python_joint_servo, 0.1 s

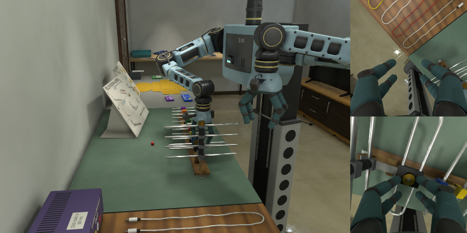R joints 69 15 -105 114 -118 81 11, 280 17 89, 2 0 -100, 6 -100 0, 28, tips 19 -22 131, 19 22 131, -19 23 131, -19 -22 131. L joints 95 109 -82 133 -82 101 -32, 294 409 311, 0 0 -100, 56 -83 0, 50, tips 19 33 131, 19 -33 131, -19 -33 131, -19 33 131. Torso joints 744. Base. Camera 775 1015 579, -33 -88 -33, -93 36 -1
right.servo_j([1.212, 0.260, -1.827, 1.994, -2.057, 1.416, 0.191])
right.gripper.move(0.028)
right.move_thumb(0.019, -0.022, 0.131)
right.move_index(0.019, 0.022, 0.131)
right.move_middle(-0.019, 0.023, 0.131)
right.move_ring(-0.019, -0.022, 0.131)
left.servo_j([1.662, 1.899, -1.424, 2.313, -1.436, 1.757, -0.550])
left.gripper.move(0.050)
left.move_thumb(0.019, 0.033, 0.131)
left.move_index(0.019, -0.033, 0.131)
left.move_middle(-0.019, -0.033, 0.131)
left.move_ring(-0.019, 0.033, 0.131)
torso.move(0.744)
base.move(0.000, 0.000, 0.000)

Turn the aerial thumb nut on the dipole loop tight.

right.servo_j([1.313, 0.284, -1.904, 2.016, -1.994, 1.320, -0.468])
right.gripper.move(0.029)
right.move_ring(-0.019, -0.022, 0.130)
